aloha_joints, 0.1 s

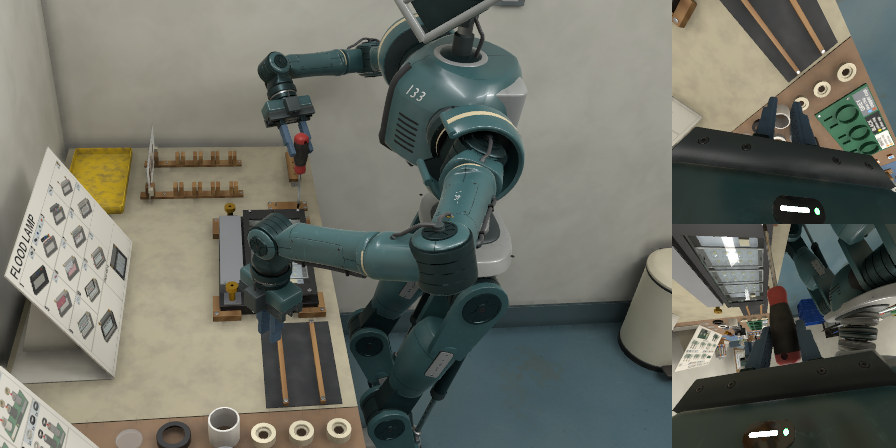R joints 10 63 -15 118 115 -86 104, 301 -206 223, -26 74 -62, -94 -34 -1, 33. L joints 107 69 -123 113 -91 72 -100, 399 333 178, 0 -1 -100, -61 80 -1, 20. Torso joints 458. Base. Camera 461 1297 1124, -14 -80 -59, -99 12 7
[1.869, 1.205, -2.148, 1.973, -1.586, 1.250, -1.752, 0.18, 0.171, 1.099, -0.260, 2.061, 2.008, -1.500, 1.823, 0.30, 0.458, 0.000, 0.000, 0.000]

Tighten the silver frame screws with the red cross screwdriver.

[1.869, 1.206, -2.148, 1.974, -1.586, 1.250, -1.753, 0.18, 0.165, 1.092, -0.269, 2.055, 1.996, -1.494, 1.812, 0.19, 0.458, 0.000, 0.000, 0.000]
